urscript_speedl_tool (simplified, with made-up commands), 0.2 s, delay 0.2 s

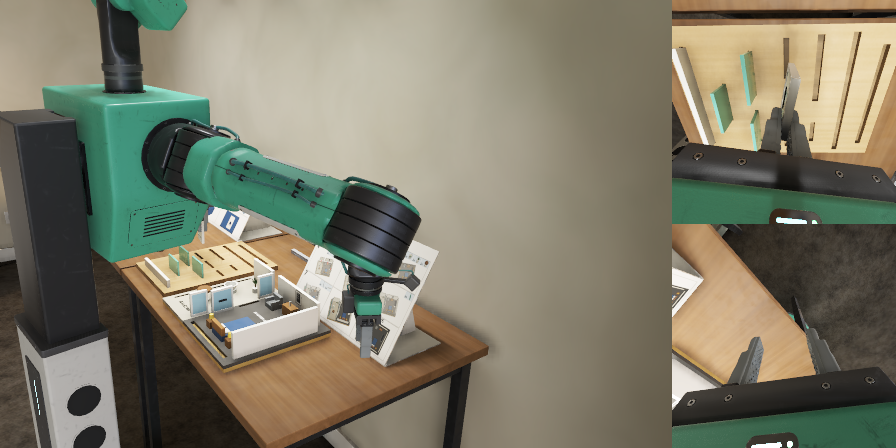R 75 602 988, 0 100 0, 10 0 -99, 52. L -412 624 1697, -1 100 -2, 90 1 43, 7. Base. Camera 757, 1 33 94, 100 -3 0

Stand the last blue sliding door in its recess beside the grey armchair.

right: speedl(in_tool([0.002, 0.001, 0.001, 0.00, 0.00, 0.00]), a=5)
right: rq_move(135)
left: speedl(in_tool([-0.214, 0.054, -0.027, 0.15, -0.07, 0.73]), a=5)
left: rq_move(254)
set_base([0.000, 0.000, 0.00])
